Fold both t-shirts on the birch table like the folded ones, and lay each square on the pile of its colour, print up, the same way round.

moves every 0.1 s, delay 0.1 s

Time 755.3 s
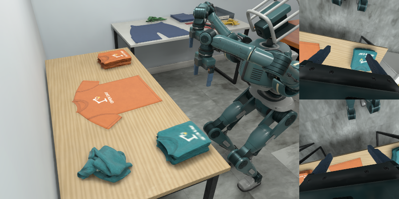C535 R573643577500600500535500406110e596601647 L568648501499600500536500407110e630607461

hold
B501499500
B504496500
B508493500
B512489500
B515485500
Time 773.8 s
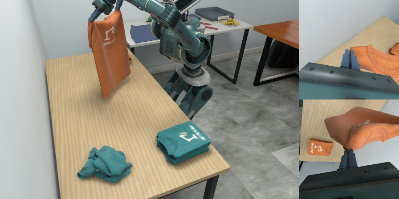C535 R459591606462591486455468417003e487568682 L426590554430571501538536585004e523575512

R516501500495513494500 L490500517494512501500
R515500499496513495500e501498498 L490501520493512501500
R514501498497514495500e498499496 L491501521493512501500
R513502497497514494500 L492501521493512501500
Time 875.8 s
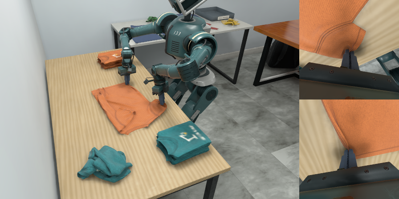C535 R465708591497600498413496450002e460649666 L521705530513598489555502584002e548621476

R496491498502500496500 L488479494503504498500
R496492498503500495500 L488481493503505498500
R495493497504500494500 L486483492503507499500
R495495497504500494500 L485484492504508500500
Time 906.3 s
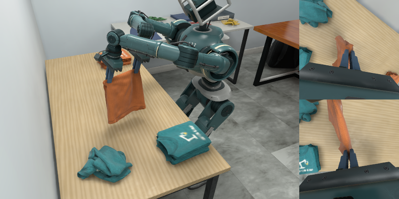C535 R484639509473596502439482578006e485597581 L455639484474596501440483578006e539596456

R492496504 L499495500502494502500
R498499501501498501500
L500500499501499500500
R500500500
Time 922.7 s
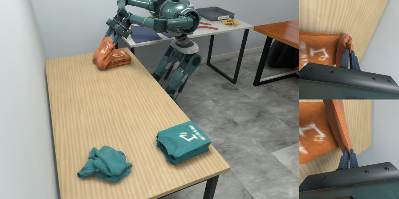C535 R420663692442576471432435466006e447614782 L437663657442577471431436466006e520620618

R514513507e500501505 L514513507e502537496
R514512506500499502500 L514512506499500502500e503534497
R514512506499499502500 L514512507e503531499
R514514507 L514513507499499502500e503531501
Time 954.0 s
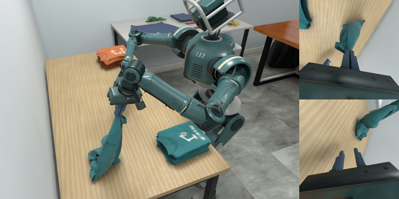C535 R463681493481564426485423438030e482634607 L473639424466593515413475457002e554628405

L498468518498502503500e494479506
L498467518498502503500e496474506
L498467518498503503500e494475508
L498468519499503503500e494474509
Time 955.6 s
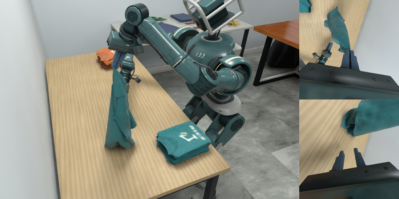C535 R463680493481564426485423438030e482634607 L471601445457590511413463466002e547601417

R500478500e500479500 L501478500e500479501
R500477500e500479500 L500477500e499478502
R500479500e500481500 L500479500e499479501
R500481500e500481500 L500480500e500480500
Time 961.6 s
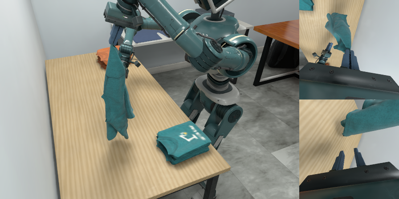C535 R463657493481564426485423438030e482611607 L471578445457590511413463466002e547578417

hold
hold
hold
hold
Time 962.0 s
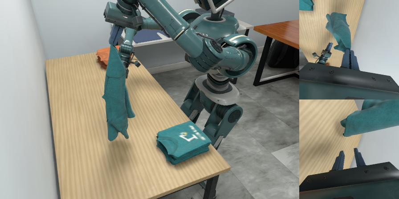C535 R463657493481564426485423438030e482611607 L471578445457590511413463466002e547578417

hold
hold
Le503496499
Le509489498
Le513484498
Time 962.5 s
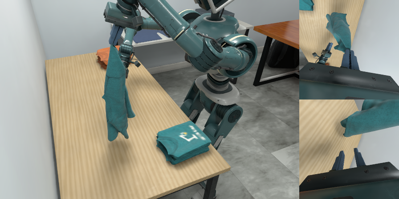C535 R463657493481564426485423438030e482610607 L471578445458590511413463467002e549576417

Le514483499
Le513483500
Le512483501
L501500500e512483502
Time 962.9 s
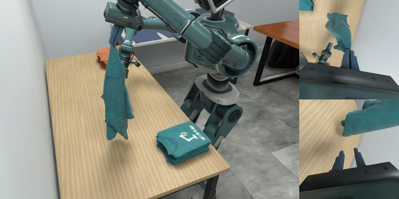C535 R463657493481564426485423438030e482610607 L471578445457590511413463466002e554568417

Le512483504
Le512483505
R501499500499502498525 Le508485506
R502499499497507495500 L499499501500498500500
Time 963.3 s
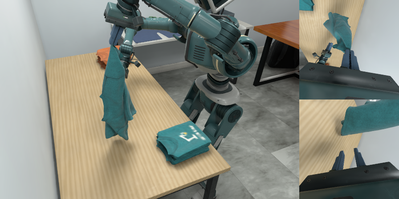C535 R463657493481564426484423438030e482611607 L471578445457590511413463467002e559561419

R503499499495511492500 L498499501501497500500
R503499499494512492500 L498499501501497501500
R503499499493512492500 L498500501501497501500
R503498499493511491500 L499500501501497500500
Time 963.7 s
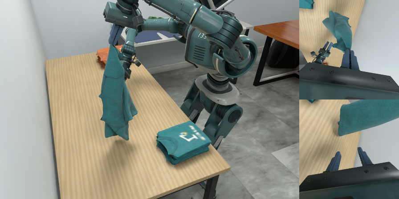C535 R464657493477561424469422446055e483614608 L470578446457589511415463463002e559560419

R503498499494511491500 L498500502501497500500
R503498499494512492500 L498499501501497500500
R503499498494512492500 L499499501501496501500
R503499499494512491500 L499499501500496501500
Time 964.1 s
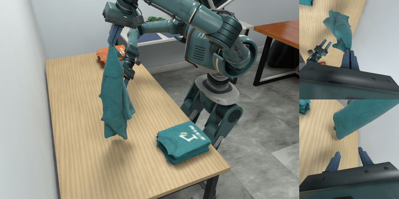C535 R466656492471557423450423461055e484620609 L470578446456589510417464458002e559560420

R504499499494512491500 L498499501500497500500
R503499499494511492500 L498499502501497500500
R503499499494511492500 L498500502501497501500
R503499499494512492500 L499499501501497501500
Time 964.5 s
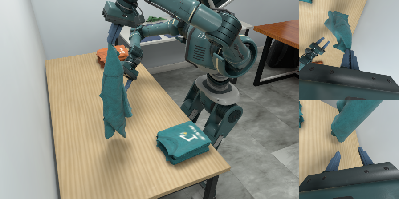C535 R467656492465554424434428478055e486627609 L469578447455589509419464454002e559559421

R503499499494512492500 L499499501501497500500
R503499499494512491500e502510496 L498499501501497500500
R503499500494512491500 L498499501501496501500
R504499500494512492500 L499499501501496501500
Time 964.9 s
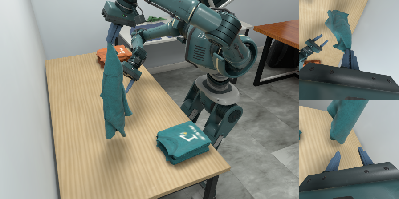C535 R468655492458553426422438500055e487633606 L468577447454589508422464449002e558559421

R504500499494511492500 L499499501501497500500
R503499499494511491500 L498499501501497500500
R503499500494512491500 L498500501501497501500
R503499500494512492500 L499499501501497501500
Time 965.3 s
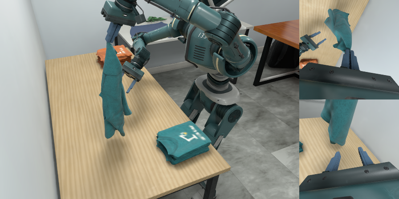C535 R470655491453552429416448518055e489638604 L467577448454588507425465445002e558558422

R503500500494512492500 L499499501501497500500
R504500499494511492500 L498499502501496500500
R503499500494512491500 L498500502501496501500
R503499500494512491500 L498499501501497501500
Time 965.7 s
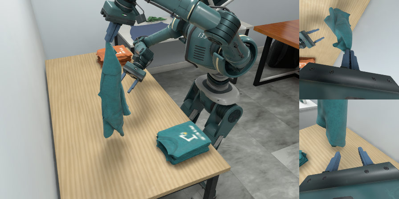C535 R471655491446552433416463539055e491645599 L467577449453588506428465440002e558558422

R504499499494512492500e499504490 L499499500501497500500
R504500499494512492500e492491491 L499500501501497500500
R503499500494511492500e488483492 L498500502500497500500
R503499500494511492500e490485492 L498499501501496500500
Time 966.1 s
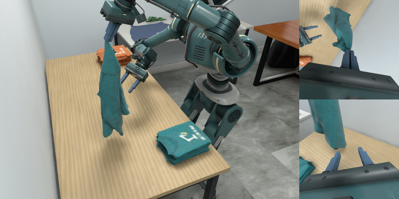C535 R473654491442553439421479557055e488642595 L466577449452588505431465436002e558557423

R504500500494512491500e493492489 L498499501501496501500
R505499498494512491500e496498487 L499499502501497501500
R506499496495511492500e494494483 L498499502501496500500
R507497494496512495500e487480479 L496498503502493501500
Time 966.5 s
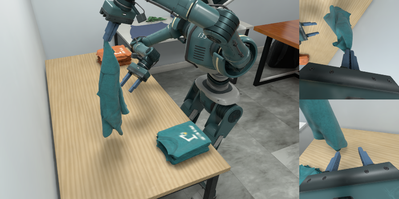C535 R474654491439556444429493570055e486641591 L465577449451587503434466433002e557557424

R508496490497512498500e485472470 L495498504504490501500
R510495487498512501500e487471462 L495498504505488502500
R511494485498513502500e492477457 L494498505505486502500
R511494485498512502500e499486456 L493498506505486502500e500489512
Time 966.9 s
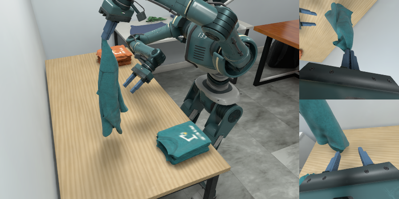C535 R479652486430555454445500583055e480628573 L463576451449586501447469421002e556555427

R512494484499512502500e504492457 L493498507505487501500e509474525
R513493484499512503500e507491455 L494498507506487501500e514464539
R513494485499511503500e508489460 L494496504505487503500e513468542
R507496491499506502500e505493477 L497496500503491502500e507483525
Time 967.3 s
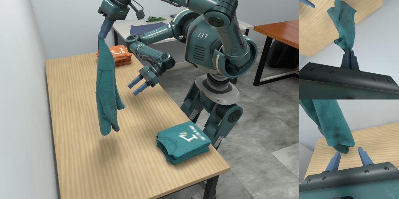C535 R484650479421551467461500592055e483624555 L460575454448585497465476409002e560543441

R502499497e502498493 Le502494508
hold
hold
hold
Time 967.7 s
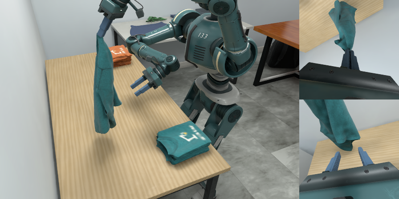C535 R485649477419550469465500594055e483623553 L459574454447585496470477407002e561541443

L500500500
hold
hold
hold
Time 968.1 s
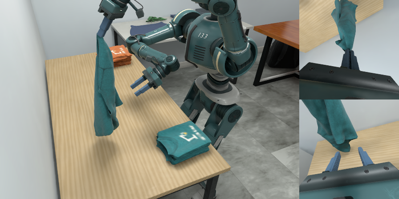C535 R485649477419550469464500593055e483623553 L459574454447585496470477407002e561541443

hold
hold
hold
hold
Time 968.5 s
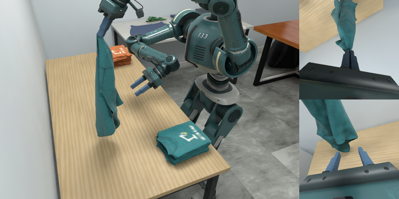C535 R485649477419550469464500593055e483623553 L459574454447585496470477407002e561541443

hold
hold
hold
hold
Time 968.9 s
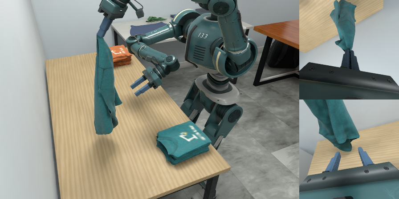C535 R485649477419550469464500593055e483623553 L459574454447585496470477407002e561541443

hold
hold
hold
hold
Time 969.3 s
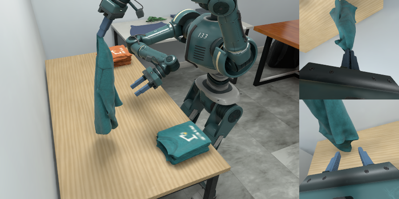C535 R485649477419550469464500593055e483623553 L459574454447585496470477407002e561541443

hold
hold
hold
hold
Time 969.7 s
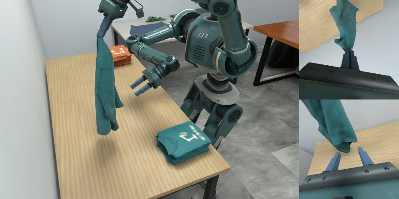C535 R485649477419550469464500593055e483623553 L459574454447585496470477407002e561541443

hold
hold
hold
hold
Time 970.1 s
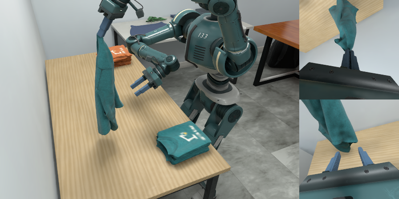C535 R485649477419550469464500593055e483623553 L459574454447585496470477407002e561541443

hold
hold
hold
hold
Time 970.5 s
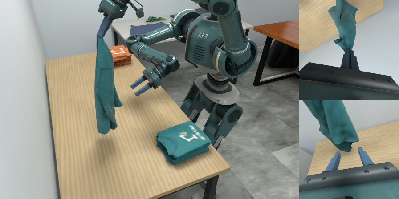C535 R485649477419550469464500593055e483623553 L459574454447585496470477407002e561541443

hold
hold
hold
hold
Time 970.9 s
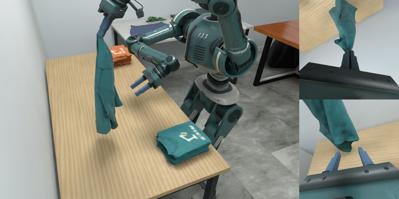C535 R485649477419550469464500593055e483623553 L459574454447585496470477407002e561541443

hold
hold
hold
hold
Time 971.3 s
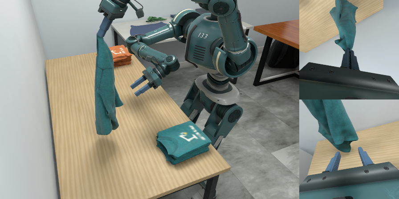C535 R485649477419550469464500593055e483623553 L459574454447585496470477407002e561541443

hold
hold
hold
hold
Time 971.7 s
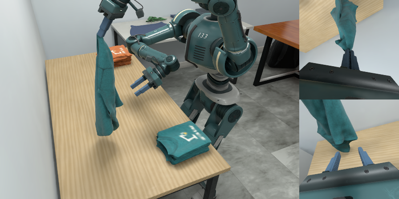C535 R485649477419550469464500593055e483623553 L459574454447585496470477407002e561541443

hold
hold
hold
hold
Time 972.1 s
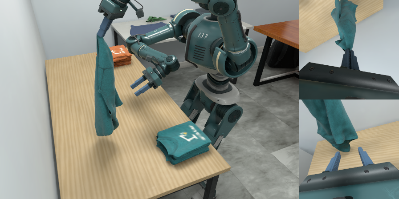C535 R485649477419550469464500593055e483623553 L459574454447585496470477407002e561541443

hold
hold
hold
hold
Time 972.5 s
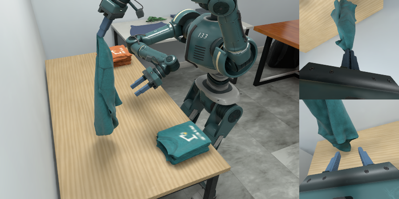C535 R485649477419550469464500593055e483623553 L459574454447585496470477407002e561541443

hold
hold
hold
hold
R496499491500504499500e502492489
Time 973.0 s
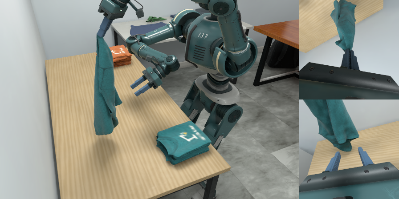C535 R485649477419550469464500593055e483623553 L459574454447585496470477407002e561541443

R491498481500507499500e505484478
R490497477500508500500e507482475
R489498478500508500500e508483477 L500500500
R488499481500507500500e508483480
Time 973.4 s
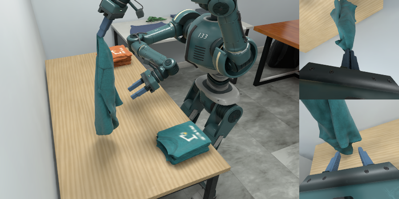C535 R481648470417550477474500597055e485618545 L459574454447585496470477407002e561542443

R486501484500506500500e508484482
R484505487500504500500e505486489
R482508491e501488497
R479511494e499489501
